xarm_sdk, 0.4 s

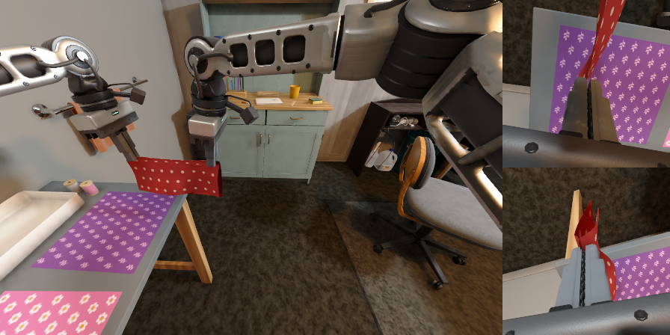R 473 38 192, 3 12 -99, -97 24 0, 2. L 525 241 191, -3 -12 -99, -97 24 0, 2. Base. Camera 127 -12 423, 79 -11 -60, -14 -99 0
right.set_servo_cartesian([473.2, 37.9, 192.4, 179.8, 6.9, -104.0])
right.set_gripper_position(13)
left.set_servo_cartesian([525.1, 240.7, 191.4, 179.7, -6.9, -104.1])
left.set_gripper_position(13)
base.move(0.0, 0.0, 0.0)

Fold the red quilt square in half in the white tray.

right.set_servo_cartesian([472.3, 37.6, 192.9, 179.9, 6.9, -104.0])
right.set_gripper_position(5)
left.set_servo_cartesian([524.4, 240.6, 192.1, 179.7, -6.9, -104.1])
left.set_gripper_position(7)
base.move(39.5, 0.0, 0.0)
